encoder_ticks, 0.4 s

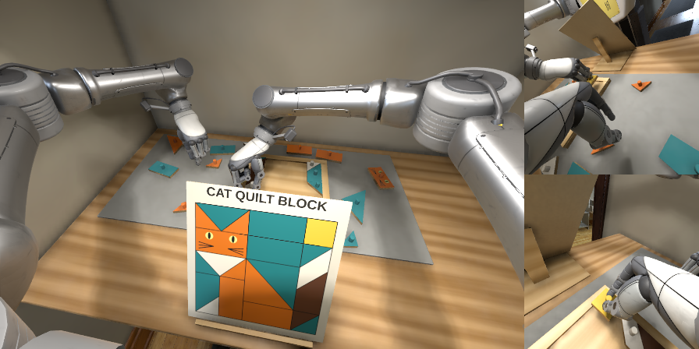R joints 93 24 -86 82 139 -64 -45, 509 111 84, -35 -15 -92, -40 92 0, 1, tips 16 38 134, 17 62 135, 7 49 68, -11 46 60. L joints 80 59 -81 74 133 -91 -99, 624 314 79, -6 4 -100, 62 78 -1, 11, tips 15 -31 134, 17 -70 136, 6 -47 80, -11 -43 71. Torso joints 639. Base. Camera 137 15 544, 69 11 -71, 16 -99 0
3106,2318,1070,2981,3629,1316,1535,1,16,38,134,17,62,135,7,49,68,-11,46,60,2958,2720,1125,2894,3563,1015,920,11,15,-31,134,17,-70,136,6,-47,80,-11,-43,71,639,0,0,2048

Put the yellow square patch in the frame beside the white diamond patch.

3106,2321,1071,2985,3628,1321,1534,0,16,42,133,18,57,134,7,48,71,-11,45,64,2924,2741,1137,2757,3511,891,666,11,15,-31,134,16,-69,136,7,-47,80,-11,-43,71,637,0,0,2048
